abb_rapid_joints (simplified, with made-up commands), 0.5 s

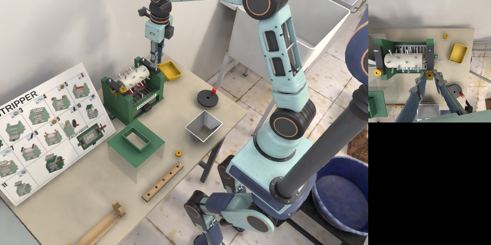R joints -3 30 -1 88 1 62 -13, 563 24 970, 0 1 -100, 26 -97 -1, 23. Torso joints 319. Base. Camera -7 683 1749, 31 -52 -80, -75 -64 13
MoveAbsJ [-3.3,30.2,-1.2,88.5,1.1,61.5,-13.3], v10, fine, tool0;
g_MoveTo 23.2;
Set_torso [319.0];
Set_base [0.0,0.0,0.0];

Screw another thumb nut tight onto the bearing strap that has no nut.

MoveAbsJ [-3.2,30.4,-1.2,89.1,1.1,60.7,-13.4], v10, fine, tool0;
g_MoveTo 0.6;
Set_base [0.1,0.0,0.0];
